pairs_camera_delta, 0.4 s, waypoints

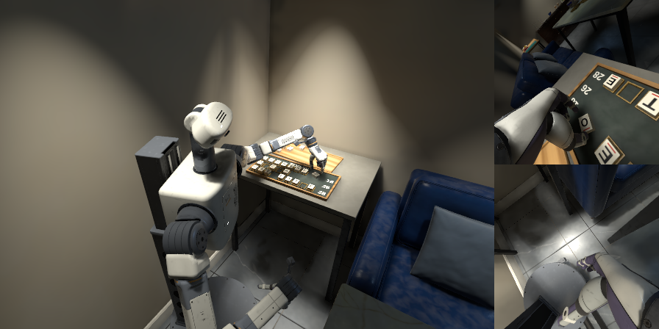R 96 523 1118, -64 30 71, 73 53 43, 96, tips 15 -12 123, 21 106 124, 4 106 125, -13 107 122, -28 104 102. L 387 30 1508, 4 84 54, -66 -39 65, 27, tips 15 -18 124, 15 -76 126, 6 -44 74, -10 -40 66, -21 -40 60. Base. Camera 1672, -2 -84 -54

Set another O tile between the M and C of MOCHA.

R: position x=+0 y=+0 z=+0 | L: position x=+0 y=+9 z=+6 rotation rx=-0.5 ry=+4.0 rz=+2.9 grip=+1 thumb thumb_x=+0 thumb_y=+0 thumb_z=+0 index index_x=+0 index_y=+0 index_z=+0 middle middle_x=+0 middle_y=+0 middle_z=+0 ring ring_x=+0 ring_y=+0 ring_z=+0 little little_x=+0 little_y=+0 little_z=+0 | base forward=+0 left=+0 turn_left=+0.0
